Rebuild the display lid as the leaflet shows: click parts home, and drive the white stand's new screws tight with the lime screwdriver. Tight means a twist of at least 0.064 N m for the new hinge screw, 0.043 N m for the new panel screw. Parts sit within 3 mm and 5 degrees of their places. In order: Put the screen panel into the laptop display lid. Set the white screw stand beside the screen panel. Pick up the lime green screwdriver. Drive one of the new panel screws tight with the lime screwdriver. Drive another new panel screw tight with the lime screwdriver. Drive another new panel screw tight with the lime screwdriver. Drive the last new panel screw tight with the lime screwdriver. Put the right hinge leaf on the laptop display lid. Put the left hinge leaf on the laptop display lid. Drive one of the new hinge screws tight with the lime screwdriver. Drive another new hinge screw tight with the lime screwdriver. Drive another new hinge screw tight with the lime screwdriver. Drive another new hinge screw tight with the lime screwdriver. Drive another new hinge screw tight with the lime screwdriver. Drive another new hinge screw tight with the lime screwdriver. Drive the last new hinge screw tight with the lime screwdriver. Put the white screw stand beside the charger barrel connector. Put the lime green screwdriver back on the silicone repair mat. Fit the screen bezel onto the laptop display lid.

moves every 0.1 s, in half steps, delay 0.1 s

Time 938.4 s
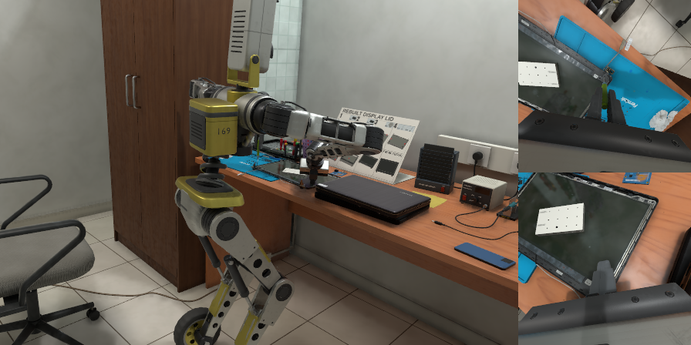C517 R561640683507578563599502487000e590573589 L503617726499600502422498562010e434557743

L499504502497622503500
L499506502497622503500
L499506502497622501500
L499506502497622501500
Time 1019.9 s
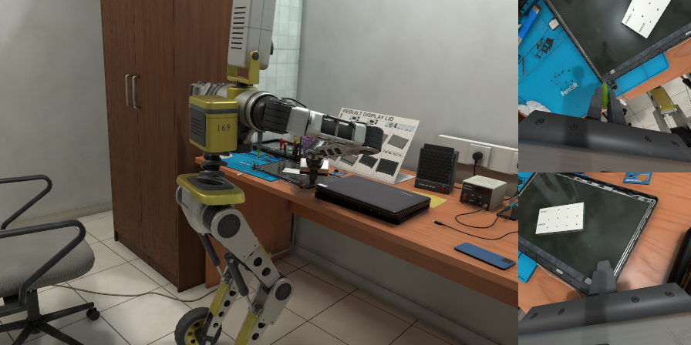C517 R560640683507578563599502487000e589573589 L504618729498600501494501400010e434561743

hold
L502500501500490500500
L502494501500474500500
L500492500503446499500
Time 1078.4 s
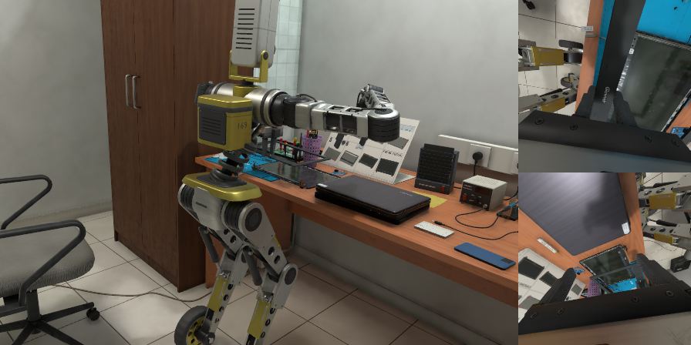C517 R586591645479591536413500450110e590555554 L517622699496600501573502568033e469575748

L545544493
L534532506
L522520510
L514510509
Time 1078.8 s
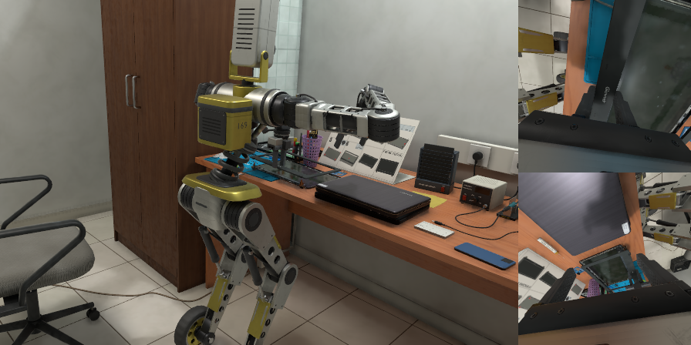C517 R586591645479591536413500450110e590555554 L526631698496600501573502568033e474579745

L506504506
hold
hold
hold
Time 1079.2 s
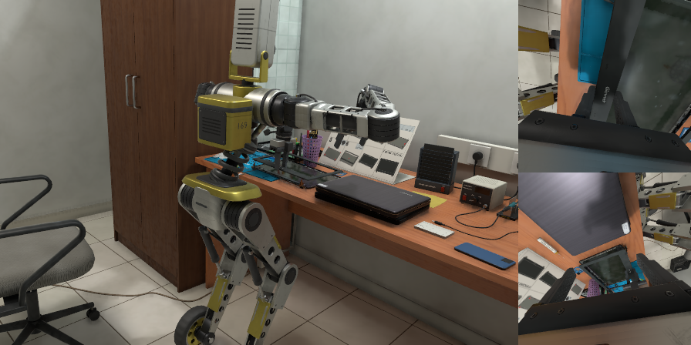C517 R586591645479591536413500450110e590555554 L527632699496600501573502568033e474579745

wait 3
L500506500
L501512503
L503522503
L505528504
L503526503
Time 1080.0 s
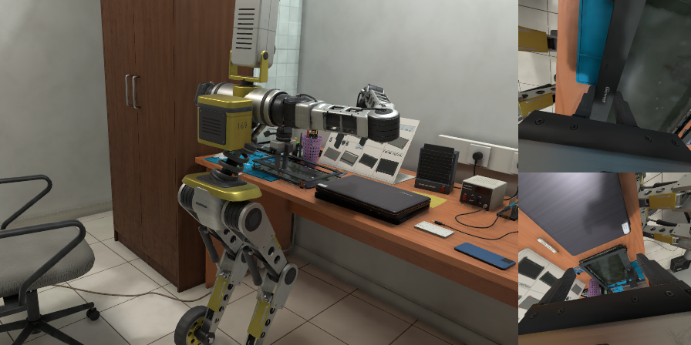C517 R586591645479591536413500450110e590555554 L528635700496600501573502568033e474581745

L503520503
L502512501
L500506500500502500500
hold
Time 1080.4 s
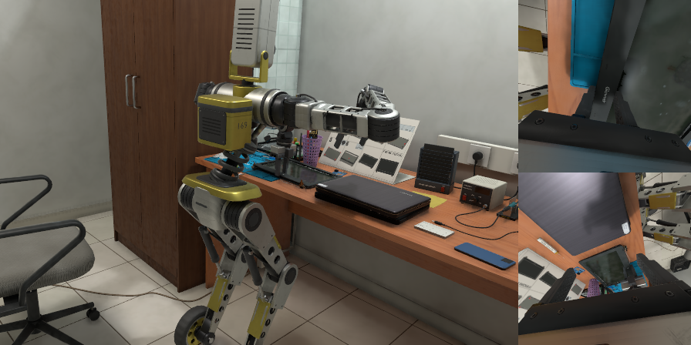C517 R586591645479591536413500450110e590555554 L528639700497600501573502568033e474582744

L500502500
hold
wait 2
L500500500500500500513
hold
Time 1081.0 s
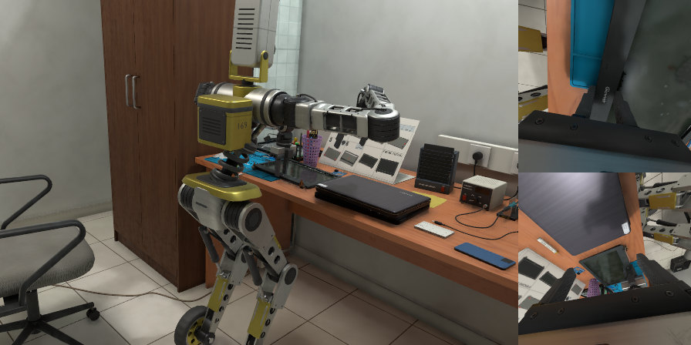C517 R586591645479591536413500450110e590555554 L528639700497600501573502568045e474582744

hold
hold
L500496500
L500488500
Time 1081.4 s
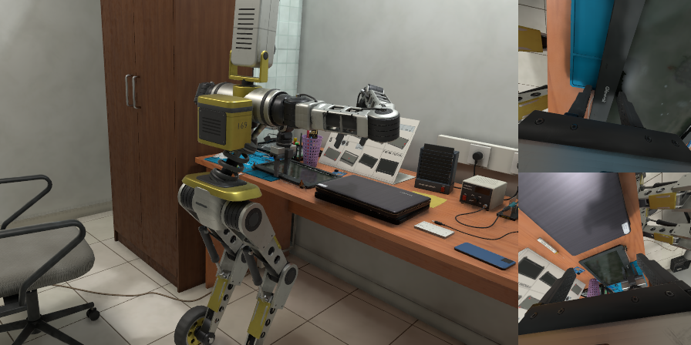C517 R586591645479591536413500450110e590555554 L528639700497600501574502568046e474582744

L500474500
L502460501
L503464499
L501482498
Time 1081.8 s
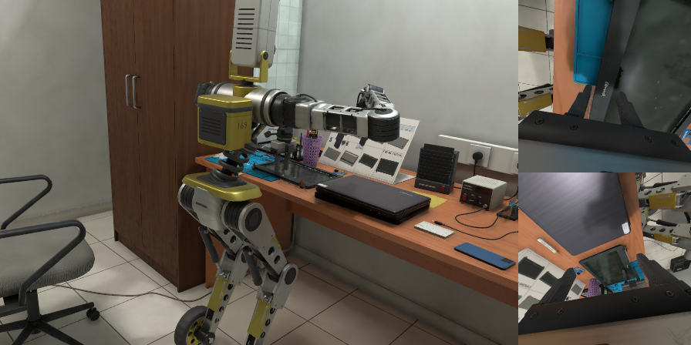C517 R586591645479591536413500450110e590555554 L528632700497600501574501568046e475579745

hold
hold
hold
R498498506500500500460 L499494504500500500460
R495500513497498497460 L496488511500500500460
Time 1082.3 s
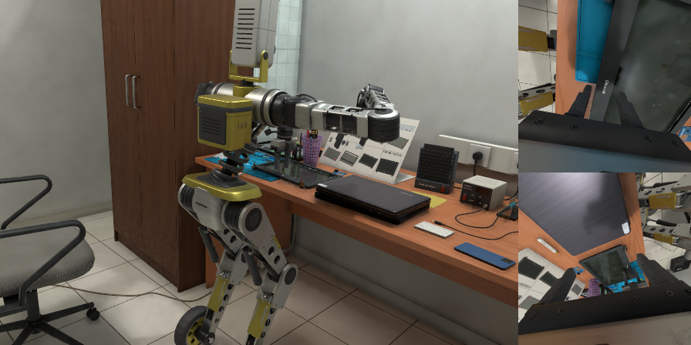C517 R586591645479591536413500450108e590555555 L528631700497600501574502568045e474579745

R489516530494496494460 L490484533500500500460
R481536546488492491460 L485484554500500500486
R475560563483490488460 L480490573
R471578575482488485461e561500620 L475496587e433474520
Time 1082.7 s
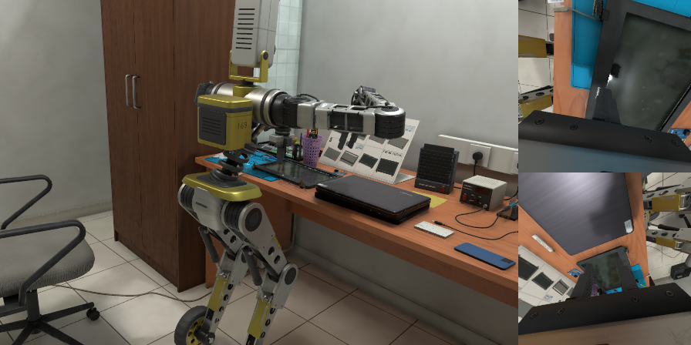C517 R582601657485595526417501445014e599554568 L525628713497600501574501568000e466575749

R469588580482488485500e553506636 L472500594501500498500
R469588580482488485500e540512647 L471500596
R467588579479488486500e523524649 L472502594
R470586576481488487500e506532643 L474504589
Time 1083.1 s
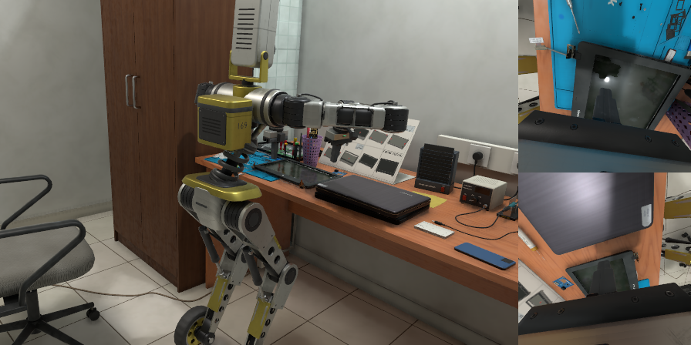C517 R575618672492599512422501438000e608557599 L519628731498600501574501568000e451571751

R474580565484490490500e492532623 L478510573
R480570548488492491500e485530594 L483516553
R489550530494494494500e488520555 L491516531
R497530514497498497500 L497512514
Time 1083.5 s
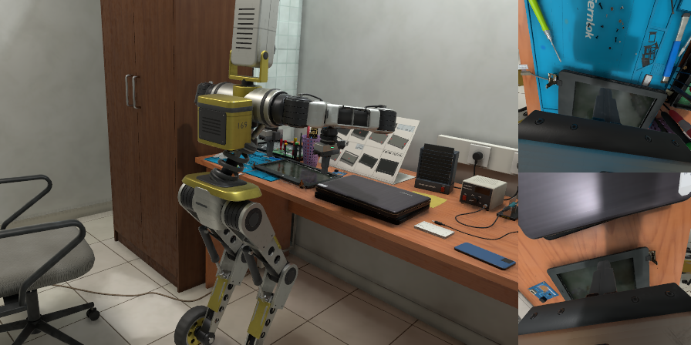C517 R571632683498600502426500433000e606563620 L516631743498600501574501568000e445570751

R501514504 L499508504
hold
L500500500
hold
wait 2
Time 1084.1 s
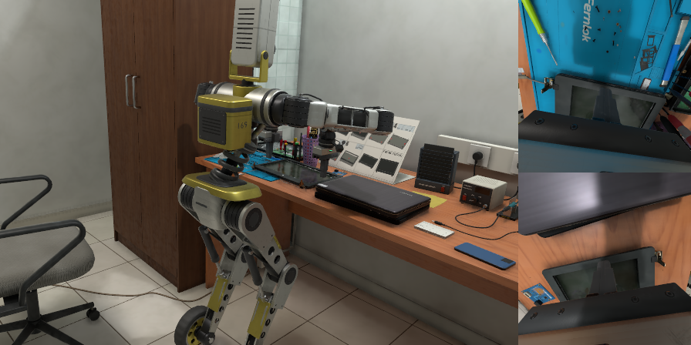C517 R571634683498600501426500433000e606564621 L515632744498600502574501568000e445570751

R500514500 L501516498
R500530500 L501530498
R500530500 L500530500
R500520500 L500520500
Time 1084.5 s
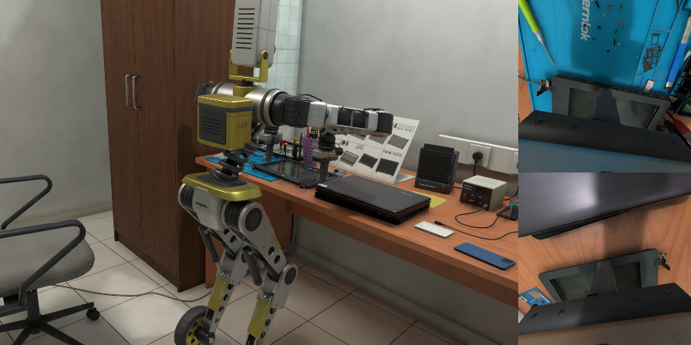C517 R571639684498600501426500433000e605566621 L516637744498600502574501568000e446572751

R498514499 L498512499
R500510500 L498510499
hold
hold
hold
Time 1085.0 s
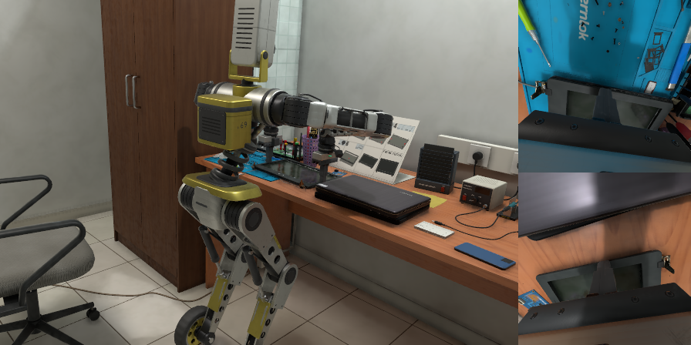C517 R571640684498600502426500433000e605567621 L516638744498600502574500568000e446573751

L498510499500500500500
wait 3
R500508500 L498508499
R500506500 L498506499
R500504500 L498504499
R500502500
R500502500500498500500 L498502499
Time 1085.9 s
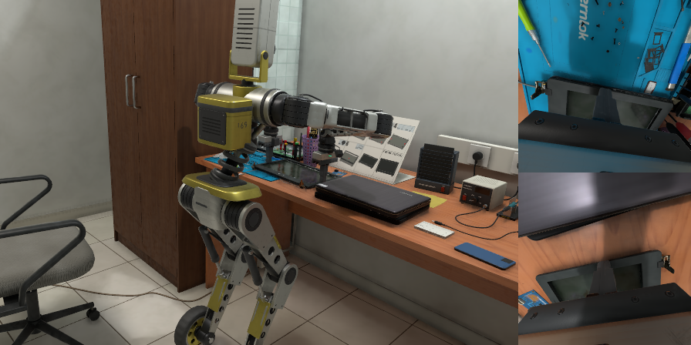C517 R571640684498600501426500433000e605567621 L516638744498600502574500568000e445573751

R499502502
L496502499
R501502503 L496502501500498500500
R501502503500498500500 L496502501
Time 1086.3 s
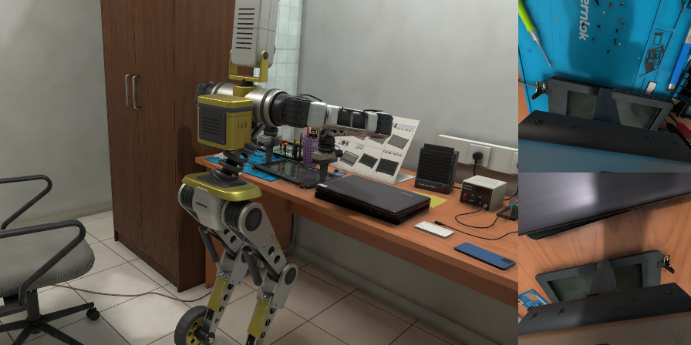C517 R571640684498600501427500432000e605567622 L515638744498600502573500568000e445573751

R501502504
L498500499
L498500499500498500500
R502500501
